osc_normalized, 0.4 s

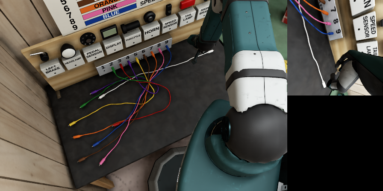R 235 -558 100, -36 -35 -86, 83 -55 -12, 12, tips 18 28 106, 18 66 108, 6 43 74. Base. Camera 188 181 990, 21 -39 -90, -92 -39 -4

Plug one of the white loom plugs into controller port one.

[-0.339, -0.331, -0.208, -0.073, -0.131, -0.289, 0.74, 0.000, 0.000, 0.000, 0.000, 0.000, 0.000, 0.000, 0.000, 0.000, 0.000, 0.000, 0.000]
